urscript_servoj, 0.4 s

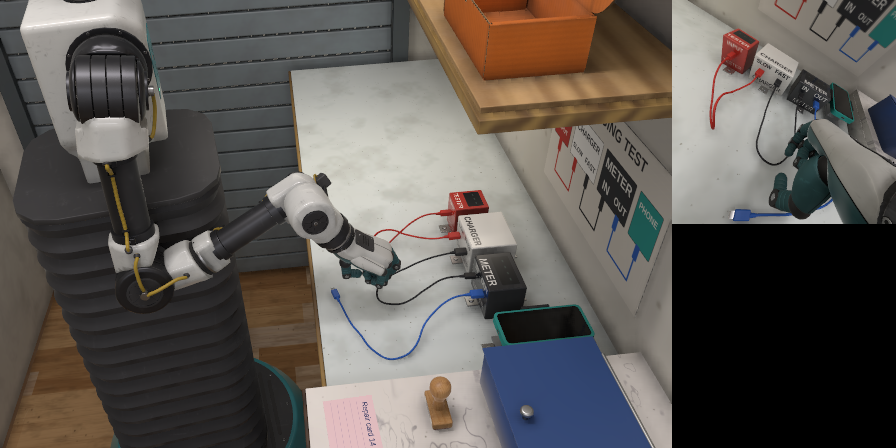R joints -9 7 125 3 -81 20, 380 -251 57, -1 14 -99, 97 -23 -4, 14, tips 17 27 106, 17 67 108, 7 43 74, -10 41 66, -22 39 59. Torso joints 439. Base. Camera 136 -1095 907, 17 76 -63, 97 -24 -4
servoj([-0.1555, 0.1271, 2.1859, 0.0593, -1.4093, 0.3475])
rq_move(219)
set_thumb([0.017, 0.027, 0.106])
set_index([0.017, 0.067, 0.108])
set_middle([0.007, 0.043, 0.074])
set_ring([-0.010, 0.041, 0.066])
set_little([-0.022, 0.039, 0.059])
set_torso([0.439])
set_base([0.000, 0.000, 0.0000])

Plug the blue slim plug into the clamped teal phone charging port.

servoj([-0.3547, 0.2511, 2.2681, 0.3850, -1.2485, -0.0132])
rq_move(218)
set_index([0.017, 0.067, 0.107])
set_middle([0.006, 0.043, 0.073])
set_little([-0.021, 0.039, 0.059])
